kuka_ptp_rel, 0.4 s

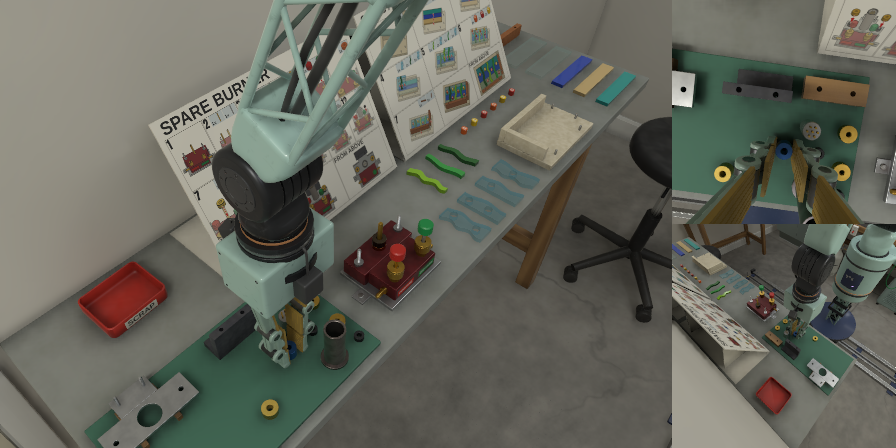R joints -1 42 111 0 27 1, 752 16 35, 0 0 -100, 0 -100 0, 24. Torso joints 147. Camera 408 293 753, 46 -51 -73, -74 -67 0

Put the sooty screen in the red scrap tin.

PTP_REL {A1 0.05, A2 -0.50, A3 0.00, A4 0.00, A5 0.47, A6 -0.05}
GRIP(33.8)
